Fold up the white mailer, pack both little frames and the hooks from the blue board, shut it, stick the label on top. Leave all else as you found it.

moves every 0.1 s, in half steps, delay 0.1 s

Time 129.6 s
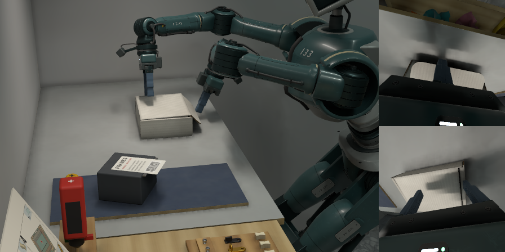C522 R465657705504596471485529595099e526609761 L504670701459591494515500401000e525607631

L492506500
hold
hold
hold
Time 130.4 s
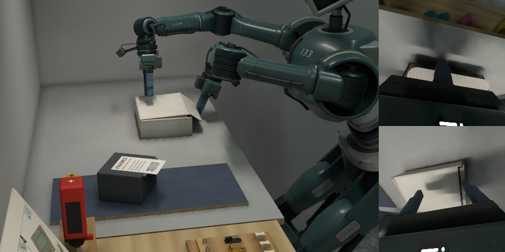C522 R465657705503596471486529595099e526609761 L502671701461592494515500401000e524609630

R500520500493498496500 L478470498501498488500
L478466498502498486500
R500520500493500496500 L478468498504500486500
L476470498504500485500
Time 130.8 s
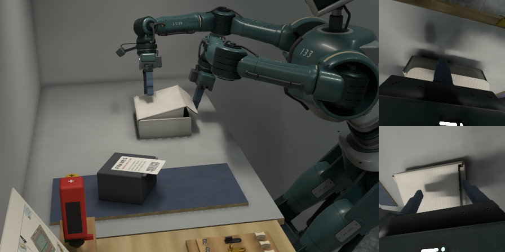C522 R465657705504595469485531594099e526609762 L500665700469595495515500401000e524608629

L476474498502500484500
L478480498502500486500
L478490498503500488500
L478496498503500490500
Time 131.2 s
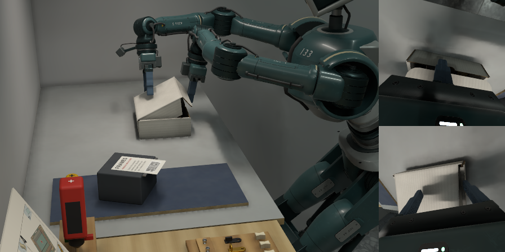C522 R465657705504595468485532594099e526609762 L497659700480598497515500401000e524607629

L484500498
hold
hold
R501526498501498498500 L494500498501502498500
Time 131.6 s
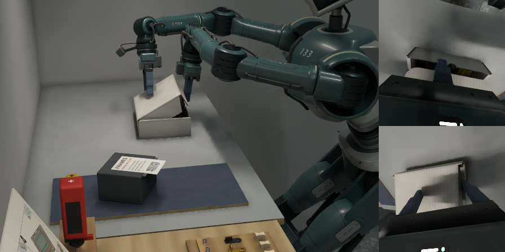C522 R465657705504595468485532594099e526609762 L494659700485599498515500401000e524608629

R502528499506498500500 L493500496501502496500
R503532497512496501500 L492500492501502496500
R505534497515492500500 L489498485501500496500
R507534498513492499500 L490494475501500496500e497492479
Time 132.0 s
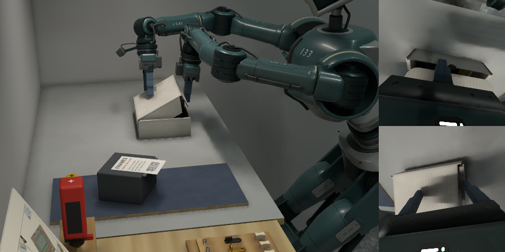C522 R465657705503596471484529594100e526609761 L495660699487599498513500401000e524609628

R504534499511496499500 L490494466499500496500
R504532499511496499500 L491494463
R504532501509496498500 L494496461501498498500
R504530499504498499500 L497500464
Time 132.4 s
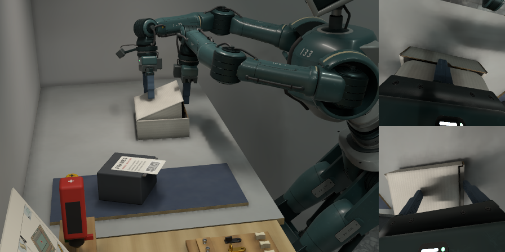C522 R466658705503598479481521596099e525608758 L494659692490600499513500401000e523608621

R504528499505498497500 L497502464
R504528499503498497500 L498500467
R504528501501498496500 L498500468
L497500481
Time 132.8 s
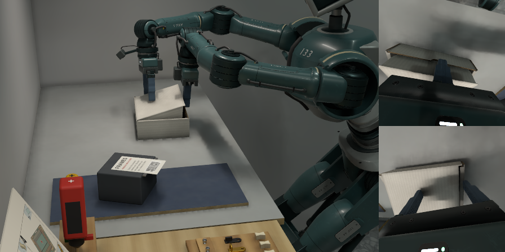C522 R466659705502599483479517596099e525607757 L495659686491600499514500401000e523609615

R504528501499500498500 L494500492500500500500
hold
hold
R504528501505500497500 L502500499499502502500
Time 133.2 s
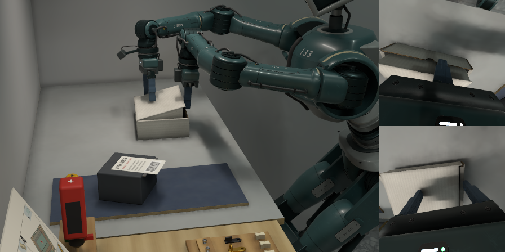C522 R466659705501599484479516596099e525607757 L495659683492600499514500401000e522609613

R504528499513498499500 L512500495499504502500
R504528499516498500500 L513498489499502502500
R504528499518498501500 L514498485499500502500
R504526501518498501500 L515496481499500502500
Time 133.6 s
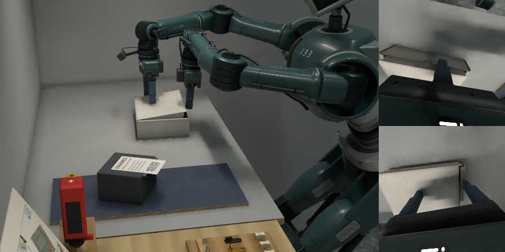C522 R466660704500600493478507597099e524606755 L497659682491600499512500401000e523609611

R504524501516500502500 L513496481e504488478
R502520501510500501500 L507498487
R502522501 L502500494
hold
